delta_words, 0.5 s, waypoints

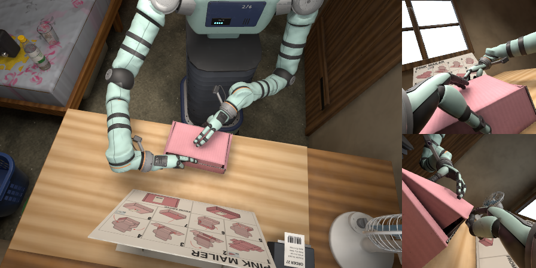R -29 782 210, 47 88 -2, 88 -47 -4, 0, tips 27 66 80, 25 93 102, 4 34 54. L 32 769 323, -66 68 -32, 19 56 81, 81, tips 13 11 103, 18 -89 104, 3 -90 105. Base. Camera 1600, 4 92 39, 100 -5 0

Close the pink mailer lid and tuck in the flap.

R left 8 up 8 near 8 cw 1 tipleft 1t500500499i499501500m500499500 L left 1 down 3 near 4 tipaway 8 tipright 2t500500500i500500500m498502501 B500500500
